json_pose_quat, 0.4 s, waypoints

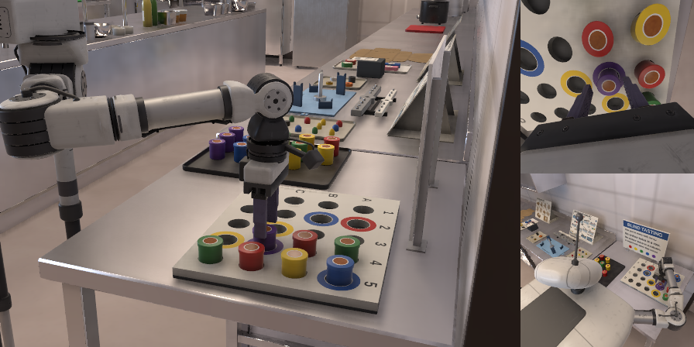R 743 -129 63, 0 0 -100, 2 -100 -1, 56. Base. Camera 1018 -999 487, -29 89 -34, 95 32 2
{"arm": {"position": [0.743, -0.129, 0.063], "rotation": [0.002, -1.000, -0.011, 0.002], "gripper": 0.056}, "base": [0.000, 0.000, 0.000]}

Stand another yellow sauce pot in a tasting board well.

{"arm": {"position": [0.719, 0.017, 0.083], "rotation": [0.002, -1.000, -0.011, 0.003]}}
